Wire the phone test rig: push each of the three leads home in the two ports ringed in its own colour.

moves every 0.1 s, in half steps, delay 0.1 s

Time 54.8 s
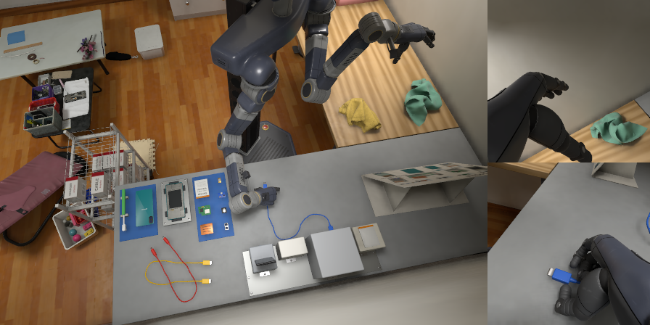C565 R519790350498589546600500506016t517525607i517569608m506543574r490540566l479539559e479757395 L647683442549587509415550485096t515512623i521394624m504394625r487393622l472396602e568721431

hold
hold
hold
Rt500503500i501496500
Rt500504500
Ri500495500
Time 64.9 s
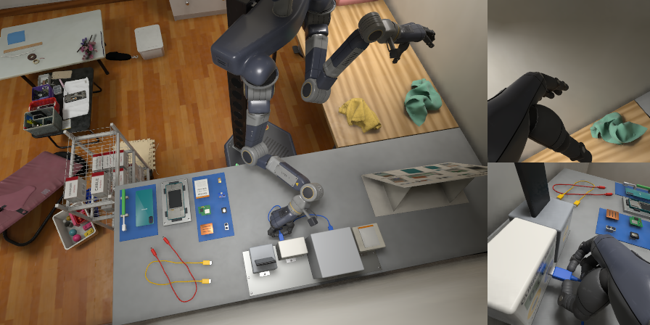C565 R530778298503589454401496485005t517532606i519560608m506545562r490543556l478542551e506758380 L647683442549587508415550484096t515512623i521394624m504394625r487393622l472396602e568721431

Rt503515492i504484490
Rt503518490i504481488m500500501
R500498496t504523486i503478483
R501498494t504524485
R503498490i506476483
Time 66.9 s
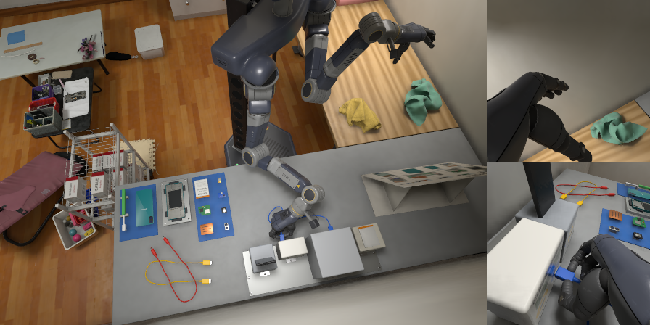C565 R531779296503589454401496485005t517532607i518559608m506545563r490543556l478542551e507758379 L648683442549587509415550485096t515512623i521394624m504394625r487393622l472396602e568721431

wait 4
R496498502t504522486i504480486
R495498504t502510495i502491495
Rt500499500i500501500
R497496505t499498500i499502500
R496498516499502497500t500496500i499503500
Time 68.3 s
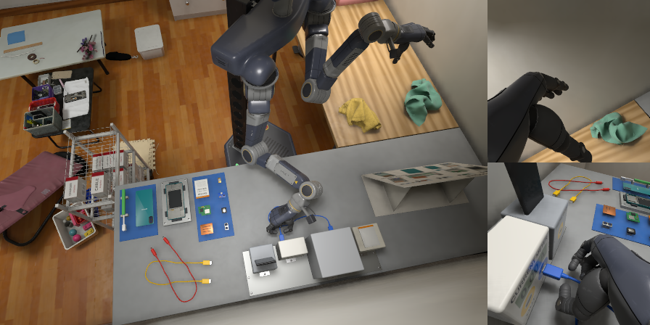C565 R530779300504589455401499488013t517526608i517564609m506545564r490543556l478541551e506759382 L647683442549587508415550485096t515512623i521394624m504394625r487393622l472396602e568721431

Rm500500506r500499504l500499503
Rm500499505r500500502l500500502
Rm500499504r500500502l501500502
Rm500499503
Rr500500502
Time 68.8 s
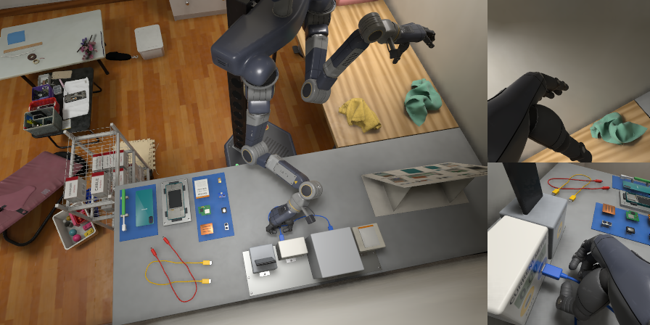C565 R530779301505589455401500488010t517529606i517565608m506544573r490540563l479539556e506759382 L647683442549587509415550485096t515512623i521394624m504394625r487393622l472396602e568721431

Rm500500501r500500502l500500502
Rr500500502
Rr500500502l500500502
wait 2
R502498501500502500500t500505500i500495500
R504500500
R503500499500502500500i501495500
Ri501495500
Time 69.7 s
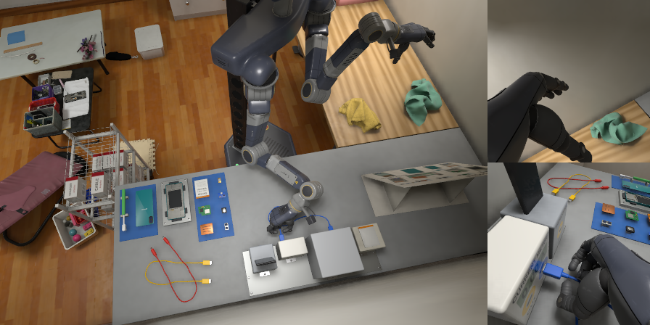C565 R531779300505589455401500489006t517532606i518562608m506543574r490540566l479539559e507759382 L647683442549587509415550485096t515512623i521394624m504394625r487393622l472396602e568721431

Ri501495500
Rt500501500i500495500
R499498502t500502500i500495500
Rt500503500i500495500
R498498499t500503500
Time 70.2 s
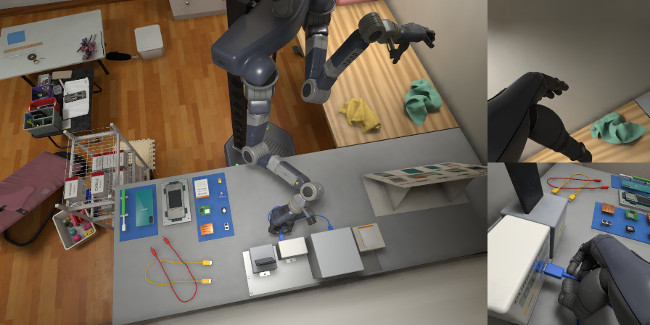C565 R531779300505589455401500489000t517535606i519555608m506543574r490540566l479539559e507759381 L647683442549587509415550485096t515512623i521394624m504394625r487393622l472396602e568721431

R498496499t500499500i500499500
R501496494t501504498i501495497m500500499r500500499l500500499
R503498490t501509495i502490494m500500497r500500497l500500497
R505496487t501511494i502489493l501500497
R505494482t501511494i502489493m500500497r500500497
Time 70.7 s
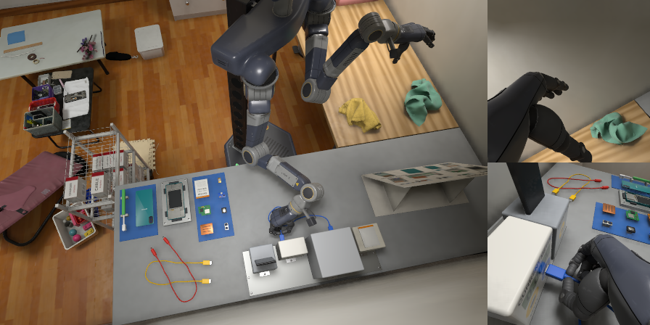C565 R531779299504589456401500490000t517536606i519553608m507543573r490541565l478539558e507758380 L647683442549587508415550484096t515512623i521394624m504394625r487393622l472396602e568721431

R507496483t502512494i502488493m500500497r500500497l501501498
R510500483i502488492m500500497l501501498
Rm500500497r500500497l500500498
R509496484m500500497r500500497l500500498
R508498486
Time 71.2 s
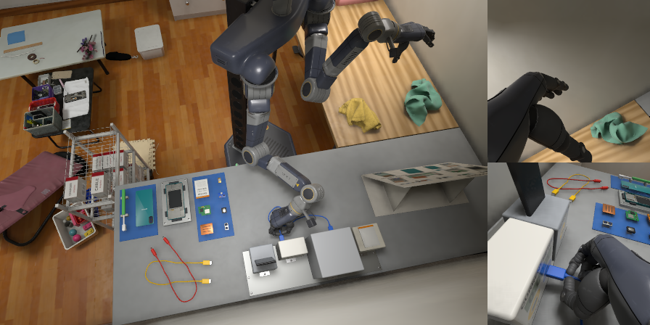C565 R531779299504589455400500491000t516538605i519554608m507543568r491540561l479540555e508758379 L647683442549587508415550484096t515512623i521394624m504394625r487393622l472396602e568721431

R504498489m500500497r499501497l500501498
R504498493e493496496
R502498497
Rm500501498r500501499l500501499
hold
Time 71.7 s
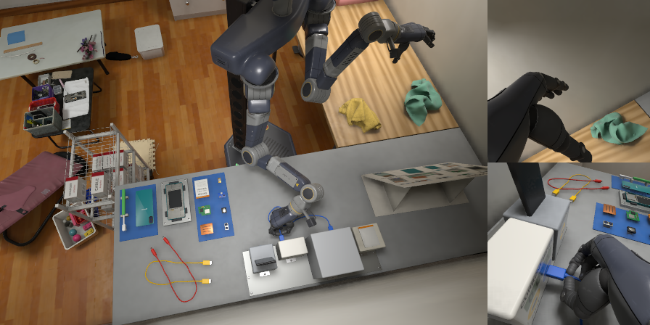C565 R531779299504589455401500490000t516538605i519554608m507543565r490541557l479541552e507758379 L647683442549587508415550484096t515512623i521394624m504394625r487393622l472396602e568721431

hold
Rm500501499r500501499 Lm500501500
Li498500500m500515500r500508501l500501501
Li496500500m500547485r500538496l502520507
Li495500500m501556465r502563471l505552499
Li496500500m502544453r502555450l507563472
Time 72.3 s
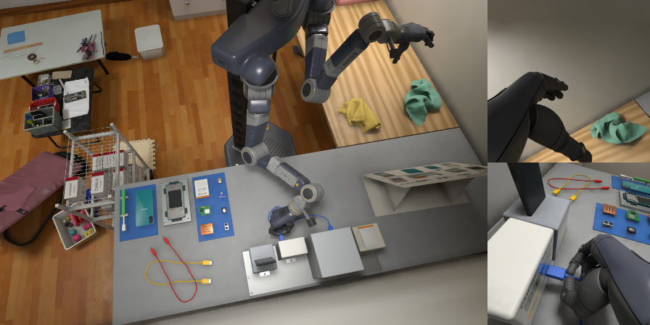C565 R531779299504589455401500490000t516538605i519554608m507545563r490542556l478542551e507758379 L647683442549587508415550484094t515512623i519394624m504412624r487405623l472400604e568721431

Lm502519463r502529451l505544452
Lr501506471l502515459
Ll500500480
R504498498 Lm500500498r501499497
Rt502509495i502489494m500500501 L501500503499502502500t500492501i500513501m500500499r500500498l501500498
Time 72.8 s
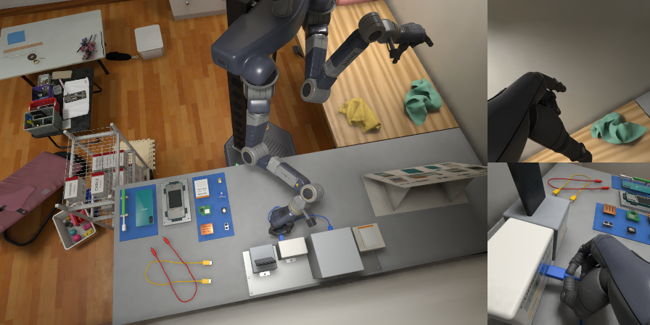C565 R531779299504589455401500490000t516538605i519554608m507545563r490542556l478542551e507758379 L647683442549587508415550484072t515512623i515395624m506456575r490460568l478461562e568721431

R502498501t502501499i501499498m500499505r500499502l500500502 L501502503496506502500t500488501i500517499
R502498504t501492500i499511500m500498510r500498505l501497505 L501508503495510504500t500487501i500515496
Rt500488502i498515500m500499508r500498509l501498505 L502514504492516507500t500489498i500513486
R501496505t500487502i498516500m500500506l500499503 L504524505490522510500t500489492i501512485
R499490509t500490502i499508500m500500503l500500502 L504534505488528514500t501486483i501511488
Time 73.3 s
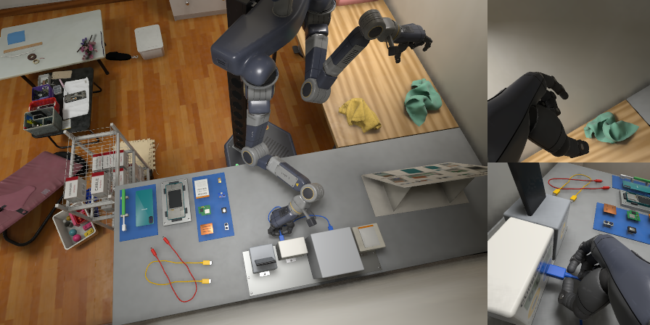C565 R531779299505589455401500489005t517532605i518562608m507543571r490540561l479539555e507758380 L648685441547588501412547489048t515498624i515415620m506456574r490460566l479461560e567720431

R497482514t500497500i499502500r500500502l500500502 L504544505487532515500i501510495
R498474520501496503500 L505552503487532515500t501490489i501508498
R499466525502490504500t500501499l500500502 L506562501487530515500t500490496
R501460531505484507500 L508570502488530516500t500494499i501506498m500500499r500499499l500500499
R502456533505478512500 L508576502490532517500t500499499i500501500m500501500r500499500l500499500e516500500
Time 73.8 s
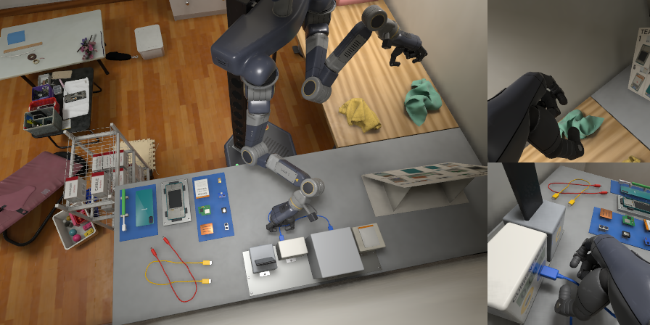C565 R531773302505590456401499486017t517524607i517570608m507543574r490540566l478539558e506759381 L649698440531593480406534510022t517481607i517430607m506456574r490460566l479461560e568718430

R503456534505472515500l501500501 L509580501490532517500t500499500m500500501e518502501
R506456533507468516500 L508582498492530518500m500500501r500500501e523506504
R511456534508466518500 L507584500492530518500t500498500i500502500e531510506
R512458535505466519500 L508584498494532519500t501490497i502510496m500500497r500500498l500500498e537512508
R513458533503468518500 L508582498494532519500t501499500i500499500m500500499r500501500l500501500e541512509
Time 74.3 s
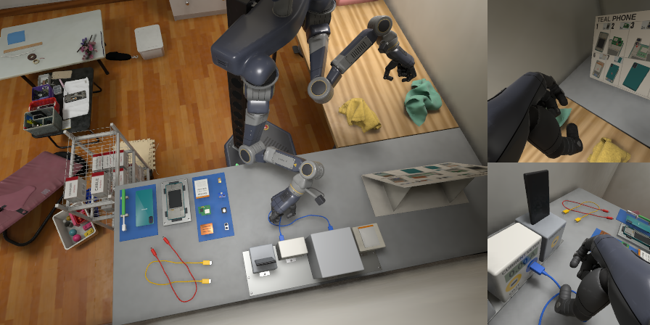C565 R532762311504593463409487459017t517525606i517570608m507543574r490540566l479539560e503759383 L650721439507594466409520536017t517477607i517432607m506457575r490460566l479460560e573720431

R513460533502468517500e502504508 L508580498495530520500e541512512
R513462533501466519500e513510521 L508576498497530521500t500504501m500500502r500500501e545514514
R516464532501466519500e512510523 L507568500498528520500m500500501e544514516
R516466532499468518500 L506556501498526515500e538512515
R514468531496468519500 L503542499498520511500
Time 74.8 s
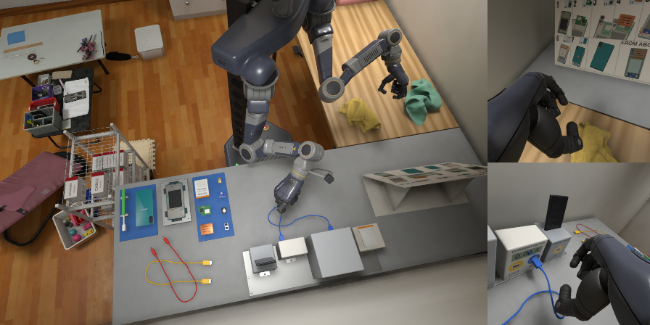C565 R536751320498594465430474433017t517525606i517569608m507543574r490540566l479539560e504761387 L651742438478591465421505561016t517475606i517431607m506457574r490460566l478461560e585723434

R512472528495468518500 L500526500499512509500
R512476528495466518500 L499512502500506504500
R512480528495466518500
R511484525493468517500 L501500503
R512490523491468516500
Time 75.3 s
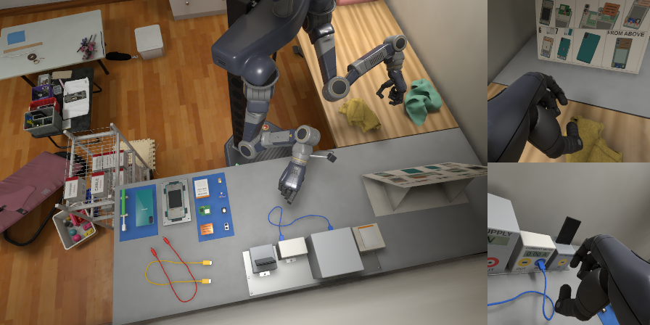C565 R540744327494591460460461417017t517525606i517569608m507543574r490540566l479539560e503763393 L652749437469589467428500569016t517475606i517431607m506457574r490460566l478461560e589725436

R509494521490468513500
R506496517491472511500 L499498502
R504498514492478509500
R504500509494486506500
R501500505496492502500
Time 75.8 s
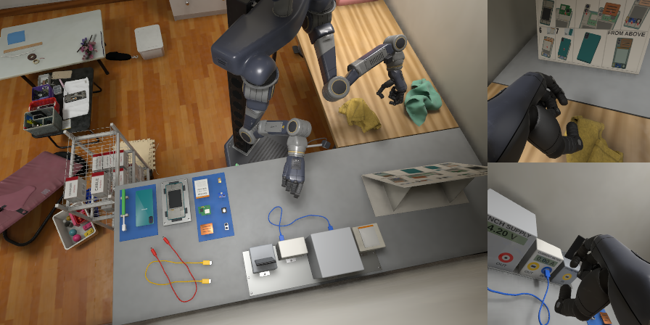C565 R542743331495587452488451413017t517525606i517569608m507543574r490540566l479539560e504766414 L652749438469589467428500569016t517475606i517431607m506457574r490460566l478461560e590725436

hold
hold
hold
hold
hold
R496500502
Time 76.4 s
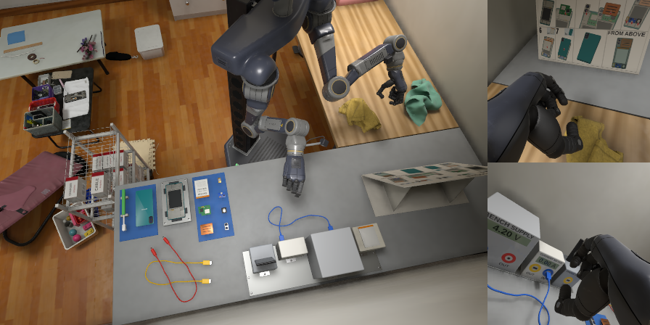C565 R543743332496586450492450414017t517525606i517569608m507543574r490540566l479539560e506766420 L652749437469589467428500569016t517475606i517431607m506457574r490460566l478461560e589725436

hold
R497500501
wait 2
B500500499
B499497492
B496493479
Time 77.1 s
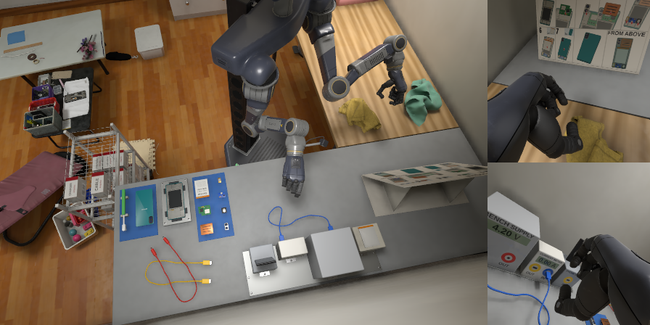C565 R542743332496587450492450414017t517525606i517569608m507543574r490540566l479539560e506766421 L652749437469589467428500569016t517475606i517431607m506457574r490460566l478461560e589725436

B493488464
B491484451
B489480441
B487478434
B486477429
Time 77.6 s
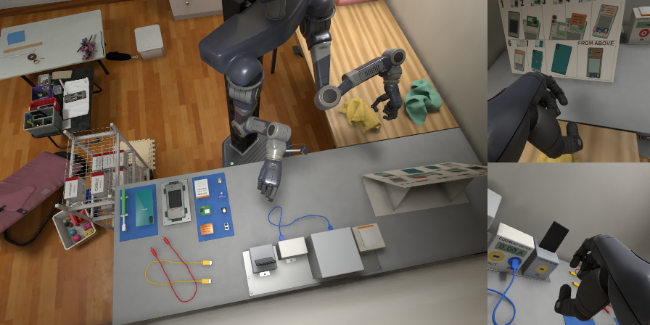C565 R515743327488586451479450416017t517525606i517569608m507543574r490540566l479539560e492766420 L639749416464589472439500579016t517475606i517431607m506457574r490460566l478461560e577725423

B486477428
B487478431
B488479436
B490482445
B492486456
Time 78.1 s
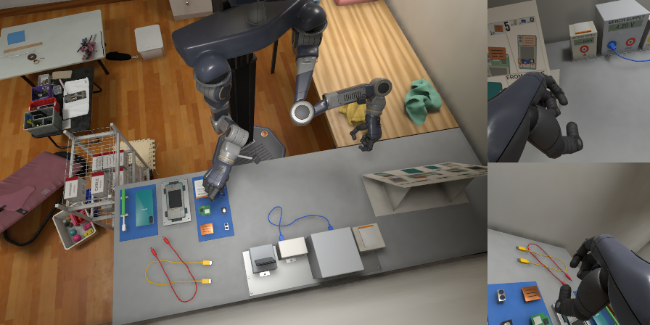C565 R465743329476587456458450424017t517525606i517569608m507543574r490540566l479539560e467766425 L607749382458589483461500592016t517475606i517431607m506457574r490460566l478461560e550725406

B495490470
B497495484
B499498492
B500495486
B501489472
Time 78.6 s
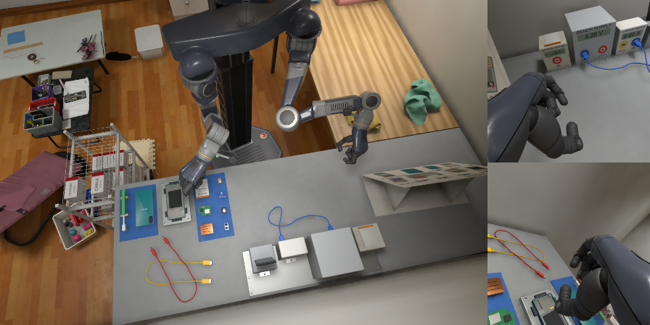C565 R446743333472587459450450429017t517525606i517569608m507543574r490540566l479539560e458766428 L593749371457589487471500596016t517475606i517431607m506457574r490460566l478461560e539725401

B500484457
B499480445
B499477437
B499475431
B499474428
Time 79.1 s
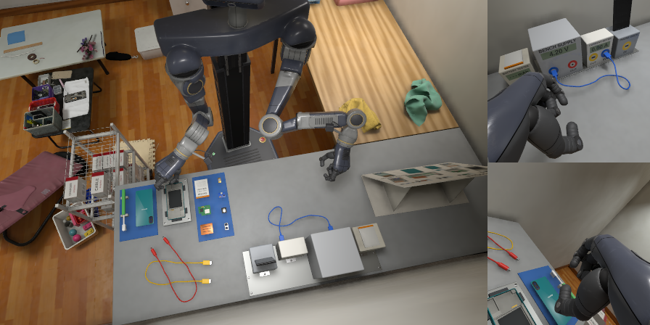C565 R417743340465587464439450438017t517525606i517569608m507543574r490540566l479539560e445766432 L568749352455589494488500599017t517475606i517431607m506457574r490460566l478461560e519725391

B499474429
B499475433
B499478439
B499481448
B499485459
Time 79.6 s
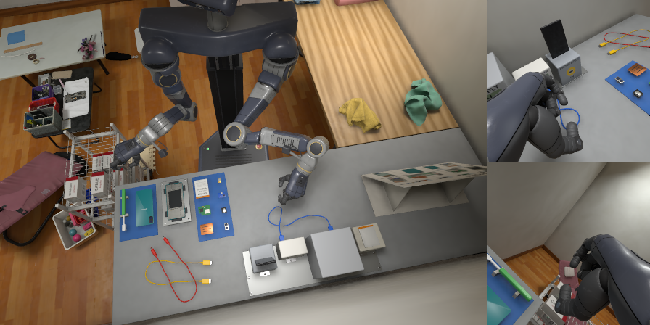C565 R375743359457587474425450456017t517525606i517569608m507543574r490540566l479539560e426766441 L524749333455589506514500599017t517475606i517431607m506457574r490460566l478461560e487725383

B500490473
B500496487
B501498492
B503495484
B506490469
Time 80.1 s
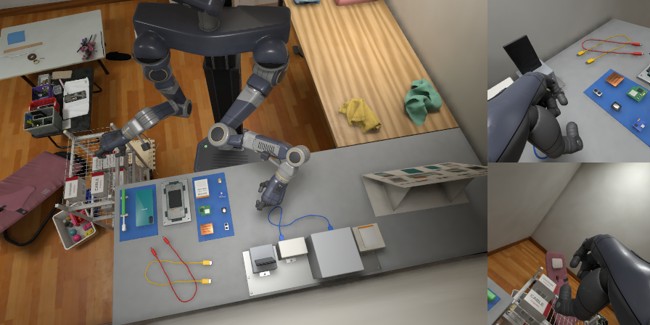C565 R362743369455587478422450463017t517525606i517569608m507543574r490540566l479539560e420766446 L508749329456589510523500597017t517475606i517431607m506457574r490460566l478461560e476725382

B509485454
B511481443
B512478435
B512476430
B512476428
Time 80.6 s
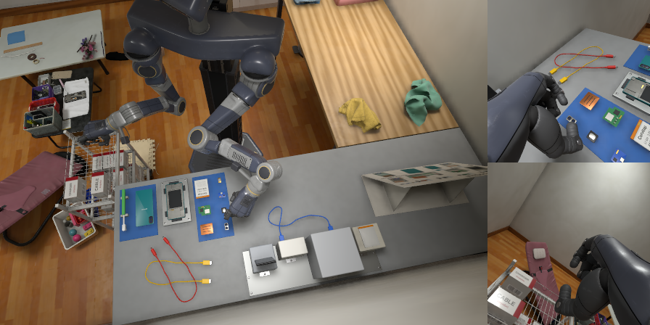C565 R339743386452587487416450478017t517525606i517569608m507543574r490540566l479539560e410766451 L476749319458589518540500592017t517475606i517431607m506457574r490460566l478461560e453725378

B512476430
B512478434
B511481441
B509484451
B506488464
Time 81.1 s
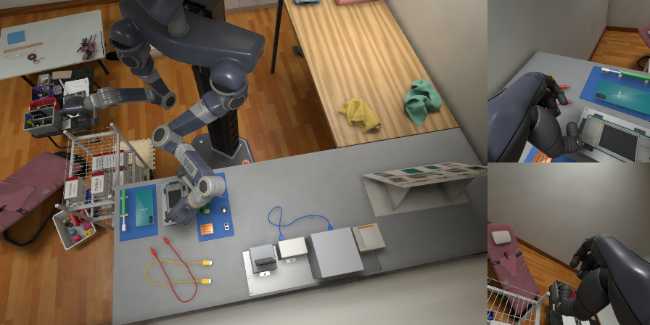C565 R312743417450587499413450500017t517525606i517569608m507543574r490540566l479539560e398766461 L427749318465589528562500578017t517475606i517431607m506457574r490460566l478461560e421725380

B504493478
B502497491
hold
hold
hold
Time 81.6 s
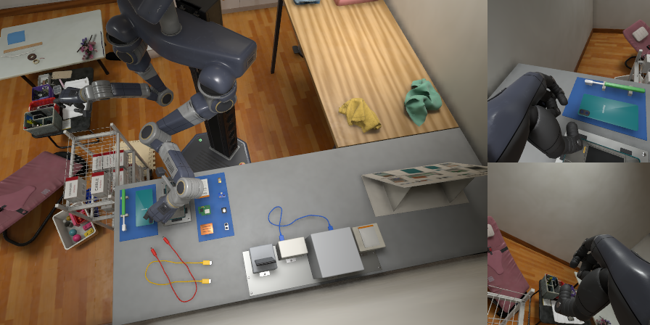C565 R306743427450587503414450507017t517525606i517569608m507543574r490540566l479539560e395766465 L414749320467589531568500574017t517475606i517431607m506457574r490460566l478461560e411725382

hold
L500500500
L501504494
L503510483
L503520467500502500500
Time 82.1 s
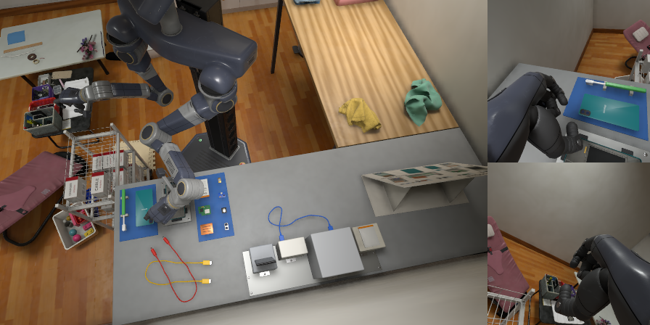C565 R306743427450587503414450507017t517525606i517569608m507543574r490540566l479539560e394766465 L414749319467589531568500574017t517475606i517431607m506457574r490460566l478461560e412725381

L505530452
L504540437500502500500
L502548428
L503554426497502501500
L504558433497502501500e532502452
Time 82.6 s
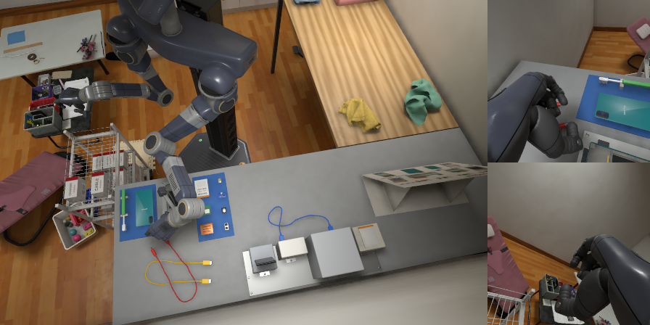C565 R306743427450587503414450507017t517525606i517569608m507543574r490540566l479539560e394766465 L414759305467589532569499572017t517475606i517431607m506457574r490460566l478461560e417726371

L504554445e528500459
L502546457498502499500
L502534473
L501522487
L500510496
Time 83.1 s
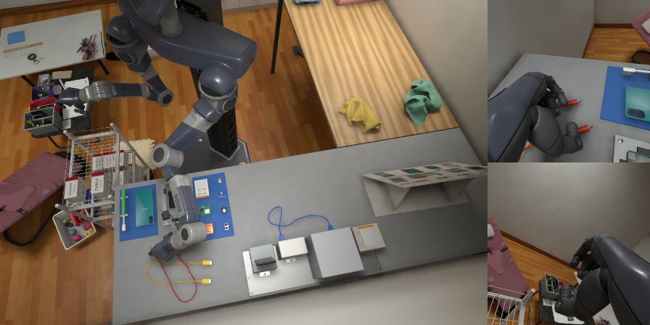C565 R306743427450587503414450507017t517525606i517569608m507543574r490540566l479539560e394766465 L415772291468589533571499571017t517475606i517431607m506457574r490460566l478461560e425727361

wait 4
L501498503
hold
hold
hold
Le506508501
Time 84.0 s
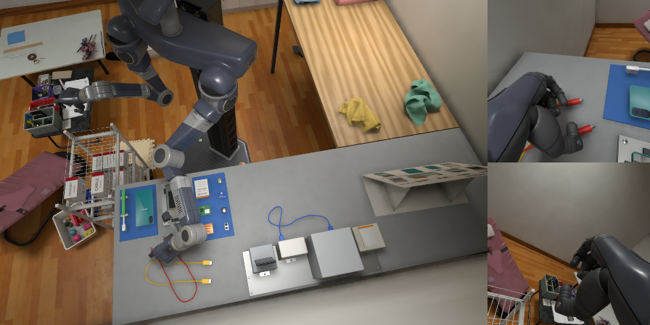C565 R306743427450587503414450507017t517525606i517569608m507543574r490540566l479539560e394766465 L415774290468589532571500571017t517475606i517431607m506457574r490460566l478461560e425728361

Le519528504
L502498501e530544508
Le534546508
Le535542507
Le539538504
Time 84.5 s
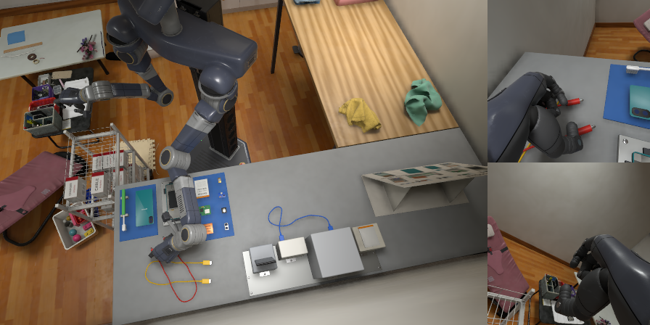C565 R306743427450587503414450507017t517525606i517569608m507543574r490540566l479539560e395766465 L415774290469589532571500571017t517475606i517431607m506457574r490460566l478461560e431736363

Le542536503
Le542532503
Le541530501
Le542526499
Le538520499
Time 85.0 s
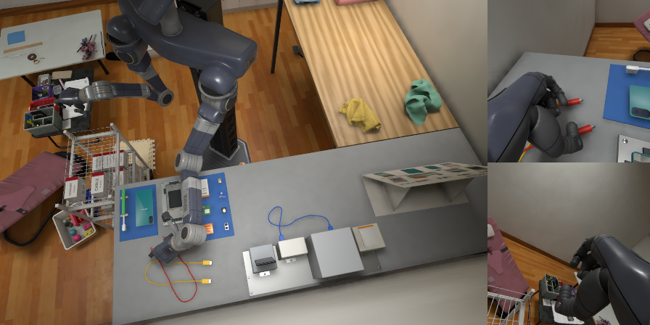C565 R306743427450586503414450507017t517525606i517569608m507543574r490540566l479539560e394766465 L415774290469589532571500571017t517475606i517431607m506457574r490460566l478461560e441745364

hold
hold
hold
L500508504
L502520508
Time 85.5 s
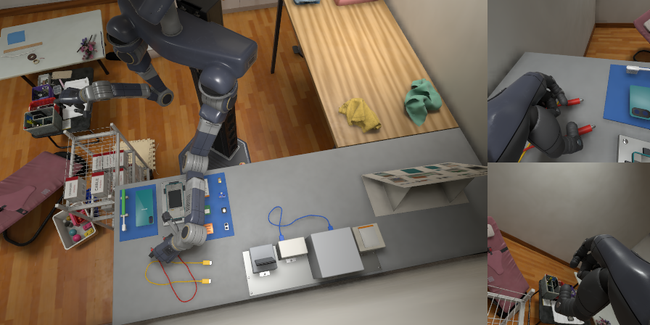C565 R306743427450586503414450507017t517525606i517569608m507543574r490540566l479539560e395766465 L415774290468589532571500571017t517475606i517431607m506457574r490460566l478461560e446748364

L505536512501498503500
L505548515
L504550514500498500500
L503546511
L502538508
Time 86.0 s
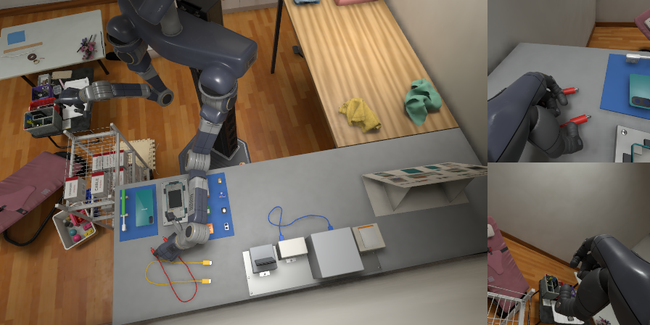C565 R306743427450587503414450507017t517525606i517569608m507543574r490540566l479539560e395766465 L415784292467589532570500572017t517475606i517431607m506457574r490460566l478461560e448751368

L502528504
L502518501
L502510501
hold
Lt499500501
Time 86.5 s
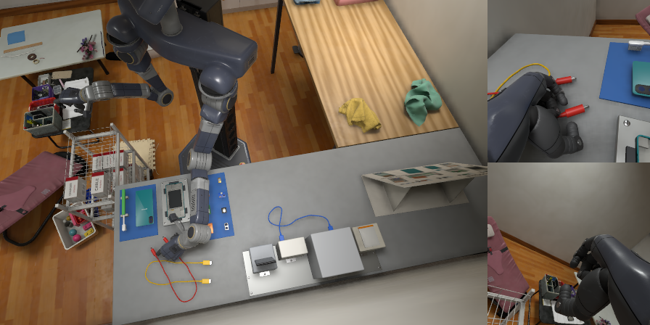C565 R306743427450586503414450507017t517525606i517569608m507543574r490540566l479539560e395766465 L415791293467589532570500572017t518475606i517431607m506457574r490460566l478461560e449753370

hold
Li500500501
Lt499496501i500504501
Lt499495500
Li500505500
Li501505500
L501504503t500498500i501505500
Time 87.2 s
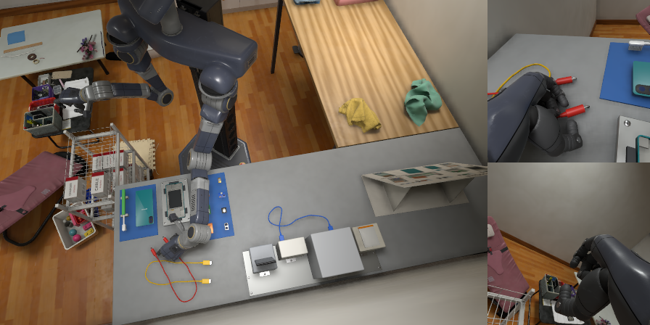C565 R306743427450587503414450507017t517525606i517569608m507543574r490540566l479539560e394766465 L415791293467589532570500572011t518472606i517434608m506457574r490460566l478461560e449753370

Li501505500
Lt500497500i500505500
Lt499497500i500505500
Lt499496500i500505500
Lt499496500i500505500
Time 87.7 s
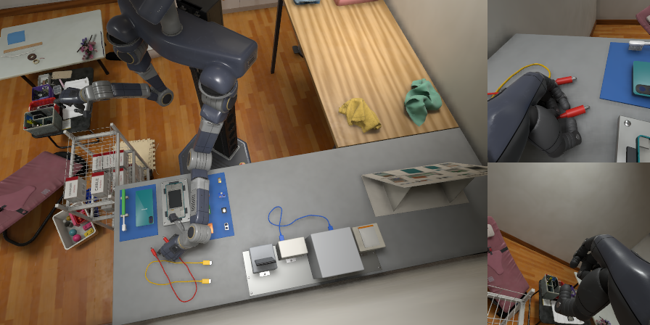C565 R306743427450586503414450507017t517525606i517569608m507543574r490540566l479539560e394766465 L415791293467589532570500572004t518469606i518442608m506457574r490460566l478461560e449753370

Lt500498499i501502499
Lt501493496i502507495m500500497r500500498l501499498
Lt502487493i503512492r500500497
Lt501486493i502513492m500500497l501499497
Lt501485493i503514492m500500497r500500497
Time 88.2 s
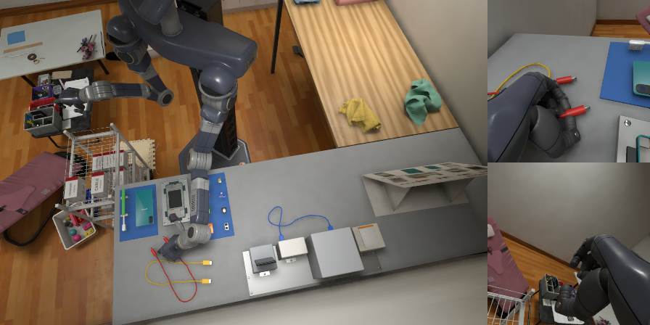C565 R306743427450587503414450507017t517525606i517569608m507543574r490540566l479539560e394766465 L415791293467589532570500572001t519466605i519444607m506457572r490460564l479461558e449753370

Lm500500497r500500497l501500498
Lm500500497l500500498
Lm500500497r500500497l500500498
hold
Lm500500497r500499497l500499498
L500498504
